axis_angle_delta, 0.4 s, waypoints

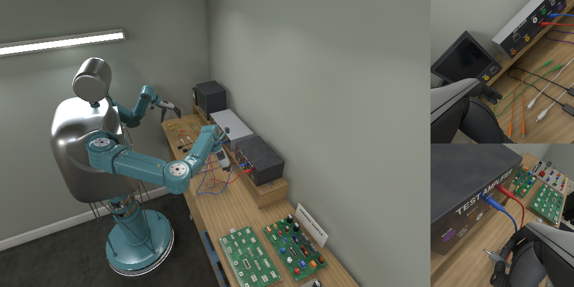R 555 -259 949, 19 41 -89, 4 -91 -41, 0, tips 18 36 106, 19 55 108, 7 44 63. L 415 240 986, 0 0 -100, -100 0 0, 96, tips 15 12 123, 21 -106 124, 4 -106 125. Base. Camera 219 -1002 1743, 29 73 -62, 92 -40 -4

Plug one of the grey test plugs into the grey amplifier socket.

right position: 2.7 0.1 -0.8; rotation: 0.16 -0.01 -0.99 3.0; thumb: 0.2 1.8 -1.2; index: 0.4 -1.9 -1.4; middle: 0.0 0.0 0.0
left position: 0.0 0.0 0.0
base: 0.0 0.0 0.0
